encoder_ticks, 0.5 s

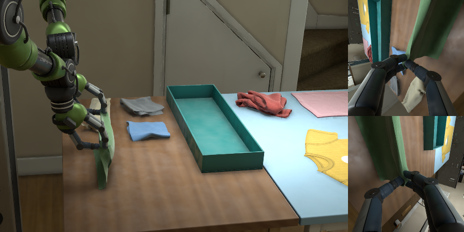R joints -66 -47 107 -5 -57 70, 202 -192 125, 71 0 -70, 70 -5 71, 0, tips 0 -12 143, 12 1 146, -12 3 146. L joints -84 -26 101 -6 -72 90, 210 26 132, 71 1 -70, -70 -9 -71, 0, tips 0 5 146, 12 -6 147, -12 -8 146. Torso joints 835. Base. Camera 127 -1543 788, 18 90 -39, 98 -18 4
1302,1511,3271,1990,1405,2850,0,0,-12,143,12,1,146,-12,3,146,1091,1754,3197,1985,1232,3068,0,0,5,146,12,-6,147,-12,-8,146,835,0,0,2048

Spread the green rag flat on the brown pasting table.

1438,1560,3167,1909,1501,2758,1,0,-4,140,12,-6,142,-12,-5,142,1124,1791,3082,1899,1302,3056,0,0,-9,139,12,5,142,-12,0,143,835,0,0,2048
